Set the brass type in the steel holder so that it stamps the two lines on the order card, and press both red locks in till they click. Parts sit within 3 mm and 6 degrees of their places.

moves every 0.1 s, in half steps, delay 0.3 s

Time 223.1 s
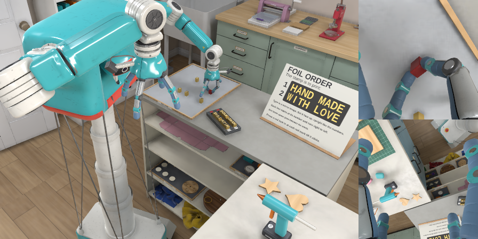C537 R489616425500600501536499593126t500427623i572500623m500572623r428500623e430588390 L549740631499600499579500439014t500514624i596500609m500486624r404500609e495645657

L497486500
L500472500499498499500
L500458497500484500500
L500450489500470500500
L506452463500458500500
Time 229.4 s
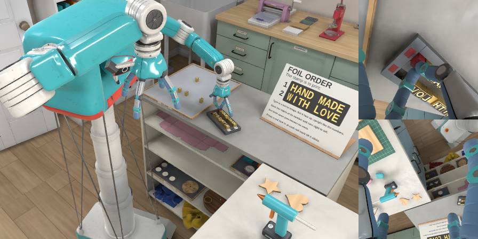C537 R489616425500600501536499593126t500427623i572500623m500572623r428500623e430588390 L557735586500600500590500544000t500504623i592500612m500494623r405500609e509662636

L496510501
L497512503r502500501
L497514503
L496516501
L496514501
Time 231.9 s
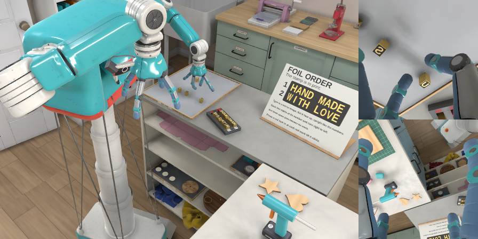C537 R489616425500600501536499593126t500427623i572500623m500572623r428500623e430588390 L529730627501600500565500576026t500520623i593500612m500480623r403500608e482639665

L414498563500476500500e480426505
L410496553500478500500
L413500539500480500500
L422504525501480501500
L439510517501482501500
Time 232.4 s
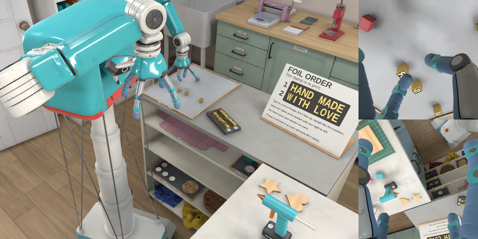C537 R489616425500600501536500593126t500427623i572500623m500572623r428500623e430588390 L508730646502600499545500589026t500520623i593500612m500480623r403500608e473618670

L455516510500486500500
L472514505500492500500
L487510501e489512503
L497506500e503508500
Le503502500
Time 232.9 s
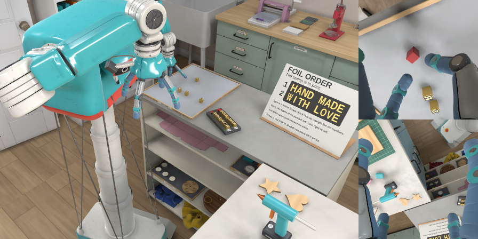C537 R489616425500600501536500593126t500427623i572500623m500572623r428500623e430588390 L492733652502600499531500595026t500520623i593500612m500480623r403500608e464614671

hold
hold
L497500497500498500500
L496506493500496500500
L497510494500496500500
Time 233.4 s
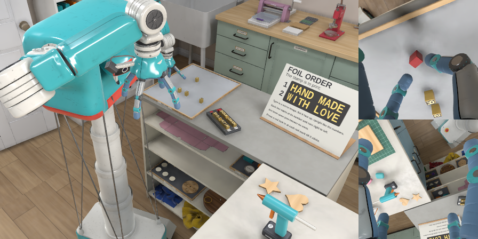C537 R489616425500600501536500593126t500427623i572500623m500572623r428500623e430588390 L491734652502600500530500595026t500520623i593500612m500480623r403500608e463616672

L499512499
L499514501
L500514500
L499512501
L500510500t500496500m500505500
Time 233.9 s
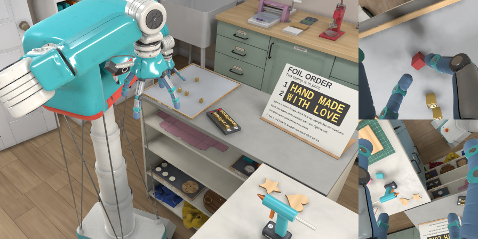C537 R489616425500600501536499593126t500427623i572500623m500572623r428500623e430588390 L491737651502600500528500596026t500520623i593500612m500480623r403500608e461619672

Lt500495500m500506500
L500502500t500495500
Lt500495500m500506500
Lt500495500m500506500
Lt500498500m500502499
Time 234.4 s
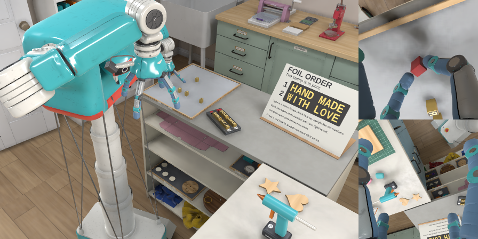C537 R489616425500600501536499593126t500427623i572500623m500572623r428500623e430588390 L491740651502600500528500596019t500516623i593500612m500484624r403500608e459624672

Lt500498498i502500498m500505497r501500501
Li501500499r503500502
Lt500496498m500506497r503500503
Li501500499m500505498
Li501500499r504500503
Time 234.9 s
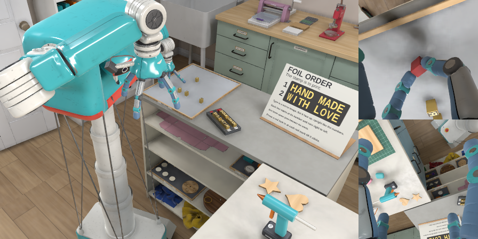C537 R489616425500600501536499593126t500427623i572500623m500572623r428500623e430588390 L491740651502600500528500596014t500514623i593500612m500487624r404500609e459624672

L499490501r502500502
L499480501
L503466500500504500500m500506498r502500501
L506452500500510500500i502500498r500500499
L523448495500514500500e551436490
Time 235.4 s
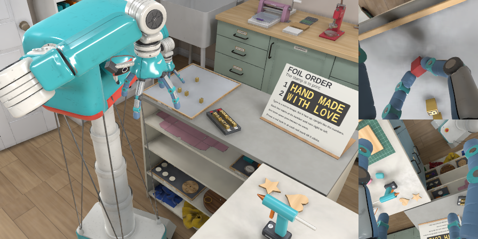C537 R489616425500600501536500593126t500427623i572500623m500572623r428500623e430588390 L491739651502600500528500596013t500514623i590500614m500487624r408500612e459623672

L551454484500516500500r501500501e570450483
L574468473500520500500
L587484461500522500500
L589494445500524500500
L582498432499524501500
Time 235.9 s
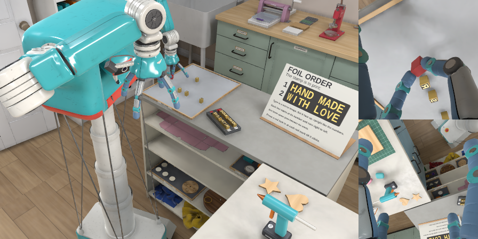C537 R489616425500600501536499593126t500427623i572500623m500572623r428500623e430587390 L498727649502600500539500592013t500514623i589500615m500487624r409500613e470610670

L575498422497524500500
L567498414499526499500
L558498408500526500500
L554498403500526500500
L550498402499526499500
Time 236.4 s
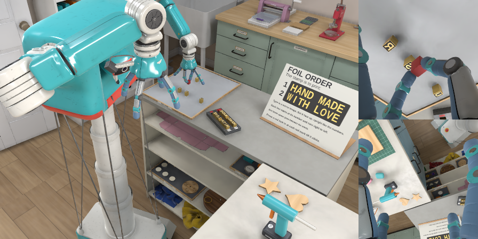C537 R489616425500600501536500593126t500427623i572500623m500572623r428500623e430587390 L521726632501600499559500581013t500514623i588500615m500487624r411500614e477624669

L546498400499526499500
L544498402500526500500
L544498402500524500500
L546500409500522500500
L543504423500520500500
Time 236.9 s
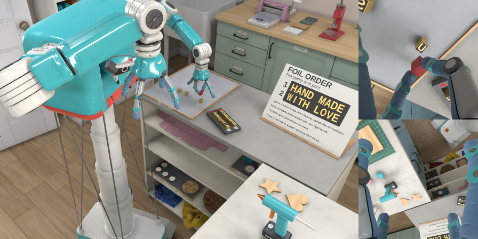C537 R489616425500600501536500593126t500427623i572500623m500572623r428500623e430587390 L535726606501600498577500564013t500514623i588500615m500487624r411500614e489646660

L537510440499518499500
L528518457499516499500
L516520473500512500500
L507514487
L503508497
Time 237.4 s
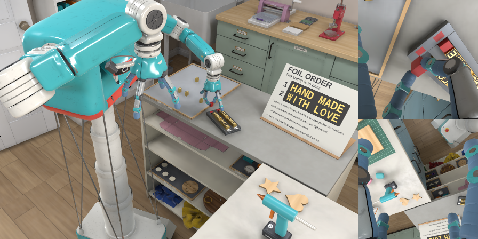C537 R489616425500600501536499593126t500427623i572500623m500572623r428500623e430587390 L547728585501600498588500548013t500514623i588500615m500487624r411500614e503659644

hold
hold
hold
L497498500501502499500
L497500497
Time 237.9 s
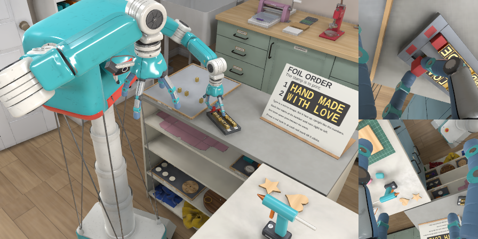C537 R489616425500600501536500593126t500427623i572500623m500572623r428500623e430587390 L549732582500600498590500544013t500514623i588500615m500487624r411500614e505662639

L497504497500502500500
L497510500
L499514501
L500514500
L499512499
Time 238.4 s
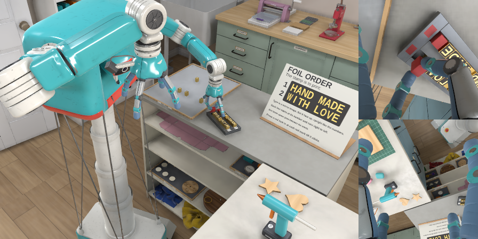C537 R489616425500600501536499593126t500427623i572500623m500572623r428500623e430587390 L548733582501600499590500543013t500514623i588500615m500487624r411500614e506662639

L500512500
L500510500
L499506499
L497502500
hold
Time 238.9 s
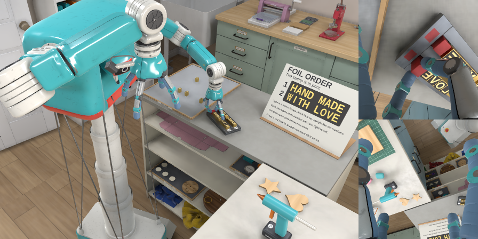C537 R489616425500600501536499593126t500427623i572500623m500572623r428500623e430587390 L549737582501600499590500543013t500514623i588500615m500487624r411500614e505664638

hold
hold
L500498500t500498500i502500499m500503499
Lt500499500i501500500m500501500
Lt500501500m500498500
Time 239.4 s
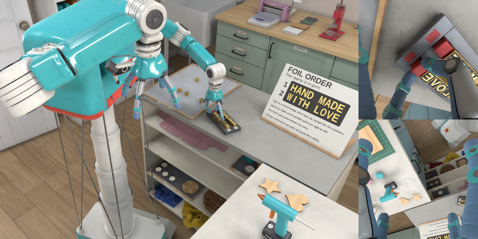C537 R489616425500600501536500593126t500427623i572500623m500572623r428500623e430587390 L548738582501600499590500543013t500514623i588500615m500487624r411500614e505665637

Lt500503500m500497500
Lt500504499m500496499
Lm500497500
Lt500501500i504500497m500497500r497500498
Lm500499500r495500496
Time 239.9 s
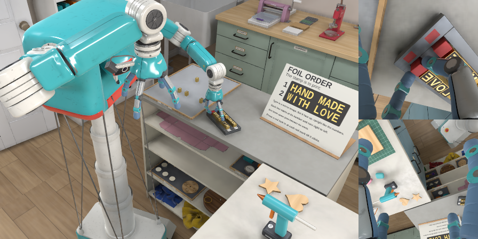C537 R489616425500600501536500593126t500427623i572500623m500572623r428500623e430587390 L549738582501600499590500543018t500516624i588500616m500485624r411500614e505665637

L499494501t500499500i504500497r495500495
L499488501i504500497r496500497
L500484500501500501500i504500497
L501480501i504500497
L501484501503500500500i503500497r498500498
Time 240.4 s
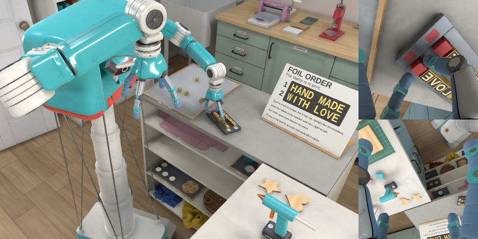C537 R489616425500600501536499593126t500427623i572500623m500572623r428500623e430587390 L548737582501600499590500543022t500518623i591500613m500482624r408500612e505665637

Li503500497
Li502500498m500500499
hold
hold
L500504500
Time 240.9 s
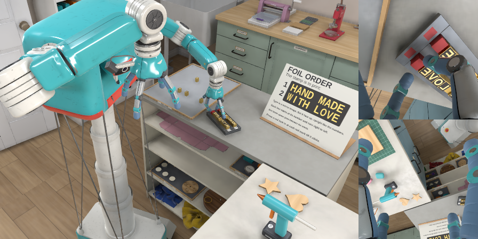C537 R489616425500600501536499593126t500427623i572500623m500572623r428500623e430587390 L549735582500600500590500543021t500517623i595500609m500482624r404500609e506663638

L500512500
L497514500
L497512500t500496500m500503500
L499508501t500495500m500504500
Lt500495500m500504500
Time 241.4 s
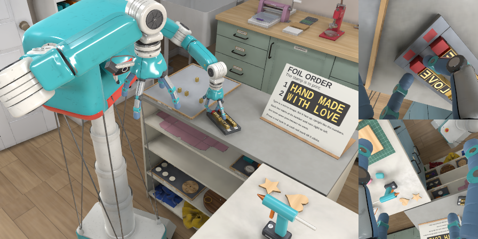C537 R489616425500600501536499593126t500427623i572500623m500572623r428500623e430587390 L549737582500600500590500543021t500517623i596500609m500482623r404500609e506664637

Lt500495500m500504500
Lt500498499m500503499
Lt500498498i497500502m500504498r503500502
Li496500504r504500504
Lr504500504
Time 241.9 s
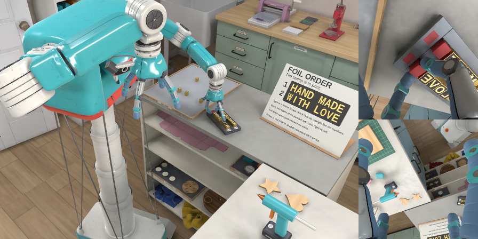C537 R489616425500600501536499593126t500427623i572500623m500572623r428500623e430587390 L549738582500600500590500543014t500513624i596500609m500485624r404500609e506665636

Li496500503r504500503
Li498500501m500503499r502500501
L499498499500496500500
L499498499500492500500
L499498501500490500500
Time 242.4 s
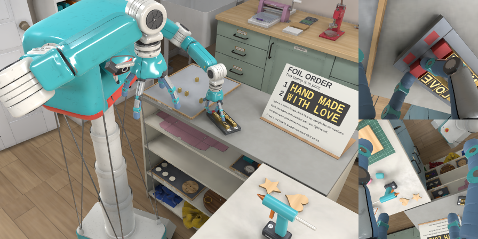C537 R489616425500600501536499593126t500427623i572500623m500572623r428500623e430587390 L549738582500600500590500543014t500513623i591500613m500486623r409500613e506665636

L499498501500490500500
L499498501500494500500
hold
hold
Lt500499500i502500498m500502499r499500500
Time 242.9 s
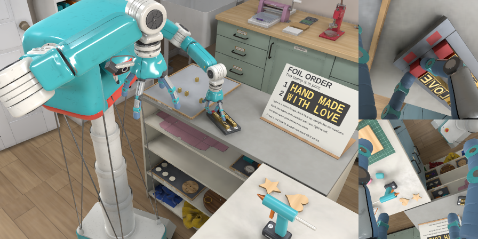C537 R489616425500600501536499593126t500427623i572500623m500572623r428500623e430587390 L549738582500600500587500549014t500513623i588500616m500485623r412500615e505666636

Lt500501500i501500500m500501500
Lt500502500m500498500
Lt500502500i501500499m500497500r501500501
hold
Lt500501500i499500501r501500501
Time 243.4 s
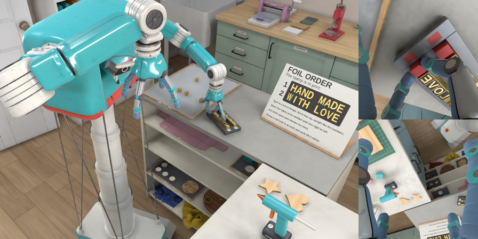C537 R489616425500600501536499593126t500427623i572500623m500572623r428500623e430587390 L549738582500600500587500550015t500514623i587500616m500485623r411500615e505666636

L500494500i498500502
L500490500r502500501
L500484500t500501500i501500499r500500499
L499478501i506500496r496500496
L499480501i507500494r493500494
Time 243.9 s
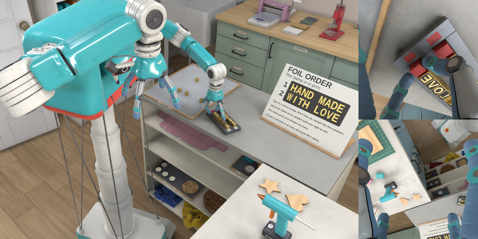C537 R489616425500600501536499593126t500427623i572500623m500572623r428500623e430587390 L549738582500600500587500550020t500516623i587500616m500483623r411500615e505666636

Li508500494r494500496
hold
Li504500497r497500498
hold
Lt500495500i501500499m500505500r498500498
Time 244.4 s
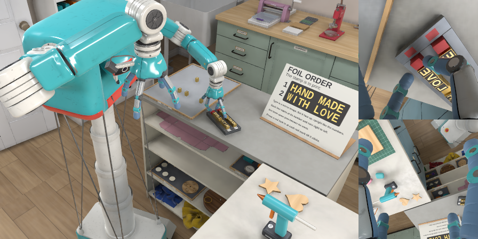C537 R489616425500600501536499593126t500427623i572500623m500572623r428500623e430587390 L549734582500600500587500550021t500517623i593500611m500482623r406500610e506664637

Lr499500499
Lt500495500m500505500
Lt500495500m500506500
Lt500495500m500505500
Lt500495500m500506500
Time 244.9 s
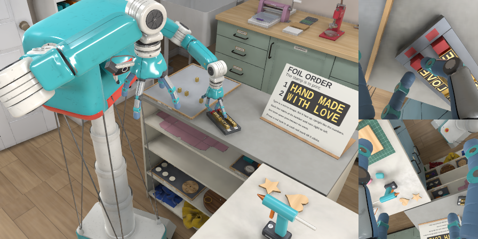C537 R489616425500600501536499593126t500427623i572500623m500572623r428500623e430587390 L549735582500600500587500550013t500513623i595500610m500486623r405500610e506664637

Lt500495500m500506500
Lt500495500m500506500
L497500500t500498499i501500499m500504498
L497504500t500496498i499500500m500506497r501500500
L500506500t500496498i499500501m500506497r501500501
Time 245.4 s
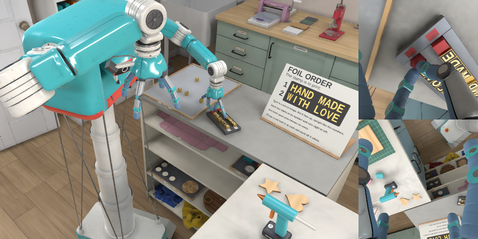C537 R489616425500600501536499593126t500427623i572500623m500572623r428500623e430587390 L549735582500600500587500550000t500506623i595500610m500493624r405500610e506664637

L500508500i499500501r501500501
L500508500
L499510501
L499514501r501500500
L499516501
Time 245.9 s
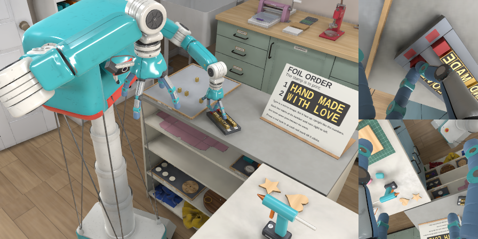C537 R489616425500600501536499593126t500427623i572500623m500572623r428500623e430587390 L549736582500600500587500550000t500505624i592500612m500495623r407500612e505665637

hold
Lr502500502
Lr502500502
hold
hold
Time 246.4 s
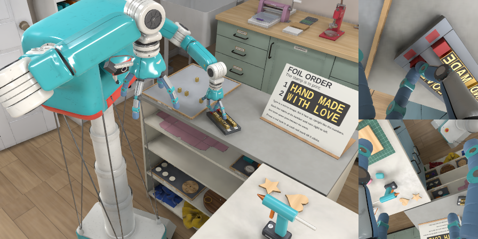C537 R488616425500600501536499593126t500427623i572500623m500572623r428500623e430587390 L549736582500600500587499550000t500504623i593500612m500495623r408500612e505665637

L499502501
L499490501
L499480501t500501499m500500499r499500499
L497470500t500509500i502500498m500492499r496500496
L497460500t500513499i503500497m500486499r494500495
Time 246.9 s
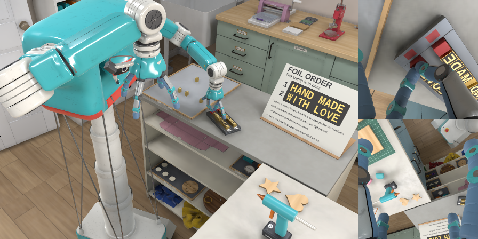C537 R489616425500600501536499593126t500427623i572500623m500572623r428500623e430587390 L549736582500600500587500550000t500505624i593500612m500495624r410500614e505665637

L501450501t500504500i503500497m500497500r494500495
L504438501t500506500m500492501
L506428500t500512500i502500498m500487500
L511418503t500521500m500479500
L518414507t500524500m500475500
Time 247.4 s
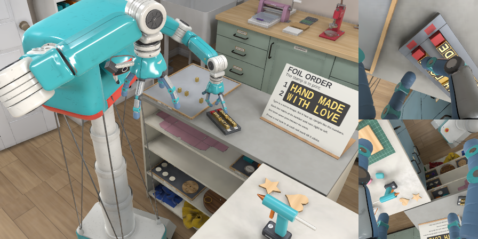C537 R489616425500600501536499593126t500427623i572500623m500572623r428500623e430587390 L549726582500600500587500550013t500514623i593500612m500487623r405500609e506661639

L532430511i502500498
L542454512i502500498
L544476514
L538492513
L524498510i504500497
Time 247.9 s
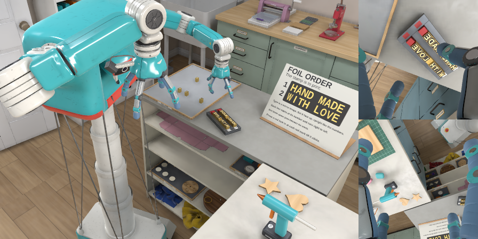C537 R489616425500600501536499593126t500427623i572500623m500572623r428500623e430587390 L555707584500600500587500550065t500540623i591500613m500461623r404500608e511652642

L513498504
L506498503
Li503500497
Li503500497
Li503500497
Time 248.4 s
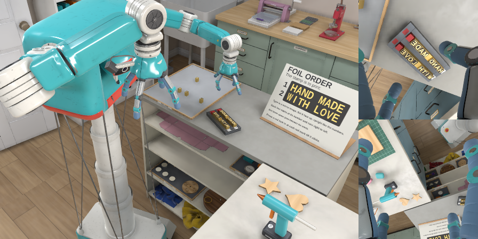C537 R489616425500600501536500593126t500427623i572500623m500572623r428500623e430587390 L562705586500600500587500550069t500541623i593500612m500458623r404500608e514650640

hold
hold
hold
hold
hold
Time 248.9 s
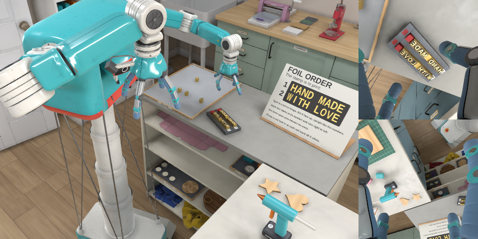C537 R489616425500600501536499593126t500427623i572500623m500572623r428500623e430587390 L562705586500600500587500550069t500541623i593500611m500458623r404500608e514650640

hold
hold
hold
hold
hold
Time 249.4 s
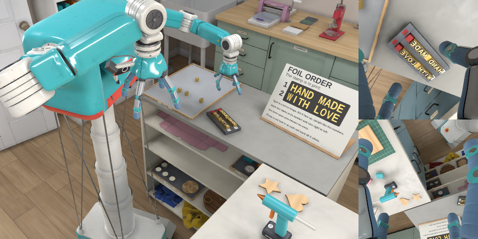C537 R489616425500600501536499593126t500427623i572500623m500572623r428500623e430587390 L562705586500600500587500550069t500541623i593500611m500458623r404500608e514650640

done
